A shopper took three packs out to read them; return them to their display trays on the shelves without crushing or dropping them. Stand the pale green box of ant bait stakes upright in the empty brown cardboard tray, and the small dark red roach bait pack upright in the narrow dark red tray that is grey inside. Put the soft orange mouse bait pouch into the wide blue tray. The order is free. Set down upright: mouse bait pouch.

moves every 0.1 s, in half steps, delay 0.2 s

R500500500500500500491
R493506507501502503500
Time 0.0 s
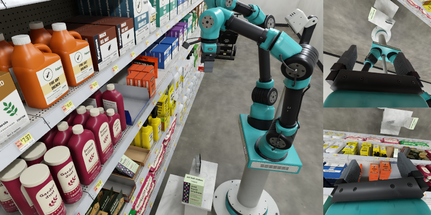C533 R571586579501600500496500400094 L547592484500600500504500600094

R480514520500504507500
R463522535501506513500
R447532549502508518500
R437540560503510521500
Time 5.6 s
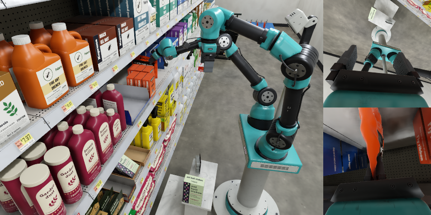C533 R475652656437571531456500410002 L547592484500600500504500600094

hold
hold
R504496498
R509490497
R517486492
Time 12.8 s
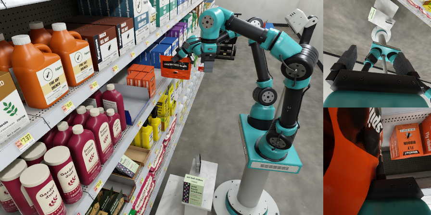C533 R520643635430570515481501402003 L547592484500600500504500600094

R510482411512468500500
R494482410512466500500
R483482408512466500500
R476482408513466502500
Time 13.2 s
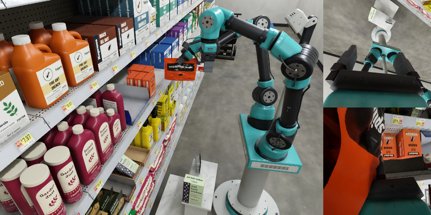C533 R526640617429570504502509400003 L547592484500600500504500600094

R473482409515466503500
R469484408512466503500
R467484407511466505500
R464484405511464505500
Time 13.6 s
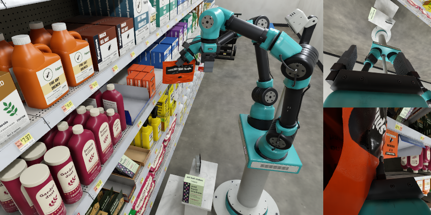C533 R522637597428569493528519406003 L547592484500600500504500600094

R461486403513464506500
R458488403512466508500
R456488402509466508500
R455490404507466507500
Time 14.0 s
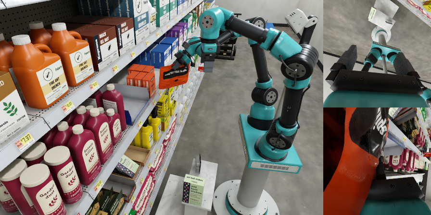C533 R514634576430568480550528418003 L547592484500600500504500600094

R452492402509466508500
R451494404509468508500
R448494404507468507500
R450494408506468509500
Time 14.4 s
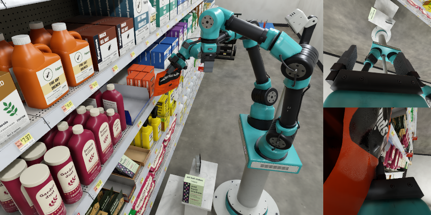C533 R504632554433566466567535435003 L547592484500600500504500600094

R450494408506468509500
R451496413505470508500
R454498420505474508500
R466496442502480508500
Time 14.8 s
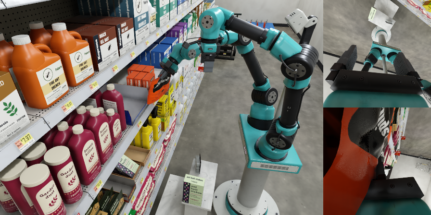C533 R493631533439564454579542455003 L547592484500600500504500600094

R476496456501486506500
R487496480501492503500
hold
hold
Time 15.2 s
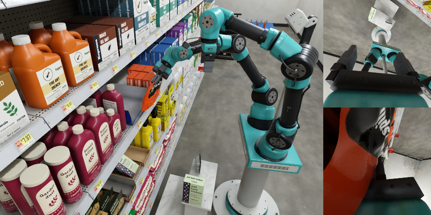C533 R486631519444562446583546468003 L547592484500600500504500600094

hold
hold
hold
hold
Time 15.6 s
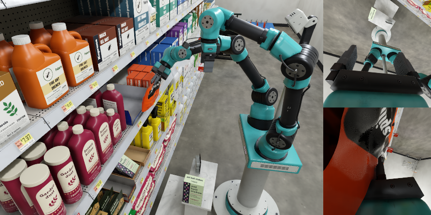C533 R485631518445562445583547470003 L547592484500600500504500600094

hold
hold
hold
hold
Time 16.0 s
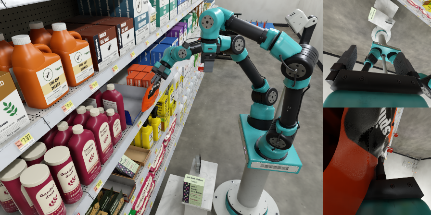C533 R485631519445562445583547470003 L547592484500600500504500600094

hold
hold
hold
hold
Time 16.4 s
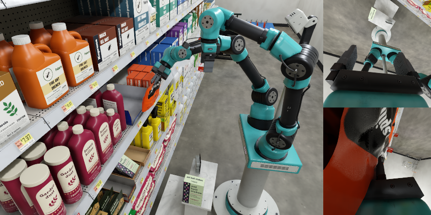C533 R485631519445562445583547470003 L547592484500600500504500600094

hold
hold
hold
hold
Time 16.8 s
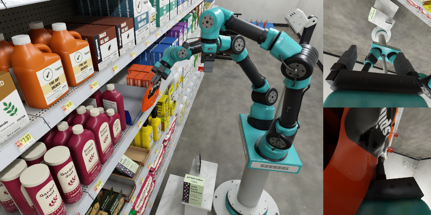C533 R485631519445562445583547470003 L547592484500600500504500600094

hold
hold
hold
hold
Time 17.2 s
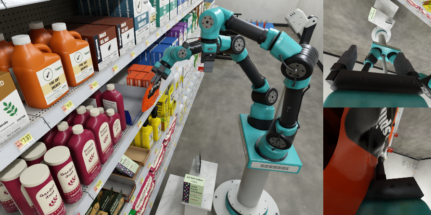C533 R485631519445562445583547470003 L547592484500600500504500600094

hold
hold
hold
hold
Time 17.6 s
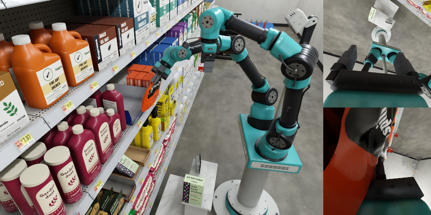C533 R485631519445562445583547470003 L547592484500600500504500600094

hold
hold
hold
hold
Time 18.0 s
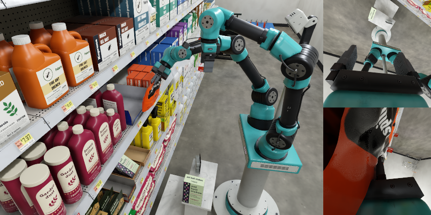C533 R485631519445562445583547470003 L547592484500600500504500600094

hold
hold
hold
hold
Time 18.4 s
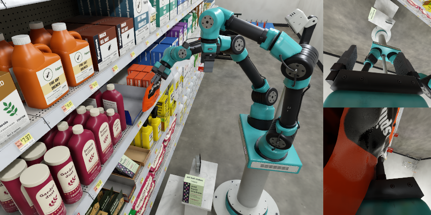C533 R485631519445562445583547470003 L547592484500600500504500600094

hold
hold
hold
hold
hold
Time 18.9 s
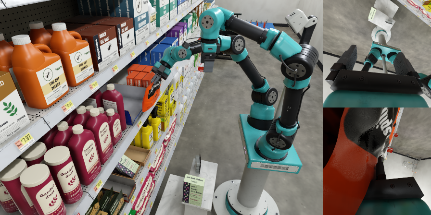C533 R485631519445562445583547470003 L547592484500600500504500600094

hold
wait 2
R499498502
R488498504502502501500
R474500507
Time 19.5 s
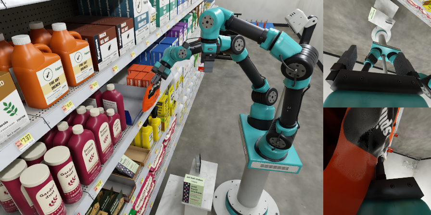C533 R485631519445562445583547470003 L547592484500600500504500600094

R460502510
R448500514
R440504516
R440508518
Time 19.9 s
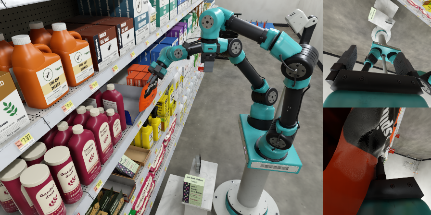C533 R478632520444563446583547469003 L547592484500600500504500600094

R447516516500502500500
R456524512498502499500
R470532509498502496500
R478536507498500496500
